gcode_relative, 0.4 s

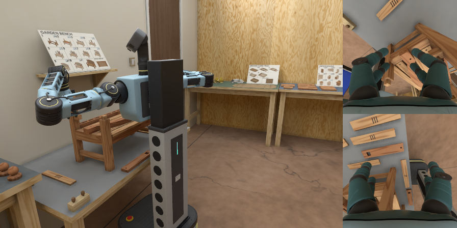R 217 -468 292, 0 0 -100, -100 0 0, 112, tips 19 -66 131, 19 66 131, -19 66 131, -19 -66 131. L 296 313 353, 0 -17 -99, 89 -44 7, 46, tips 18 31 131, 19 -31 131, -19 -31 131, -19 31 130. Base. Camera -805 863 648, 59 -76 -27, -79 -61 -3

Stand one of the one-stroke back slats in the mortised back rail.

T1 G91 G1 X-0.1 Y1.4 Z0.7 A-0.1 B0.0 C0.0 S111.7
T2 G91 G1 X-0.1 Y1.5 Z-0.5 A-0.1 B0.0 C0.0 S46.5
M100 (base) -16.5 78.0 -5.2
